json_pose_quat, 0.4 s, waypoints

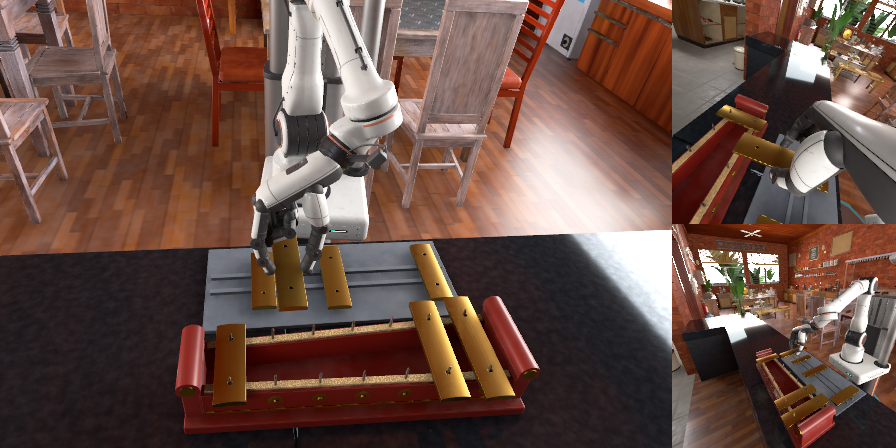R 559 -6 144, 31 3 -95, 12 -99 1, 23, tips 21 36 176, 22 97 178, 9 64 90, -14 60 80, -31 59 72. Base. Camera 1158 18 711, -78 7 -62, 2 100 8
{"arm": {"position": [0.559, -0.006, 0.144], "rotation": [0.005, -0.986, -0.060, -0.156], "gripper": 0.023, "thumb": [0.021, 0.036, 0.176], "index": [0.022, 0.097, 0.178], "middle": [0.009, 0.064, 0.090], "ring": [-0.014, 0.060, 0.080], "little": [-0.031, 0.059, 0.072]}, "base": [0.000, 0.000, 0.000]}

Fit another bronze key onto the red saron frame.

{"arm": {"position": [0.614, 0.079, 0.150], "rotation": [0.009, -0.985, -0.062, -0.160], "gripper": 0.008, "thumb": [0.025, 0.069, 0.166], "index": [0.026, 0.064, 0.168], "middle": [0.009, 0.064, 0.089], "ring": [-0.014, 0.061, 0.079]}}
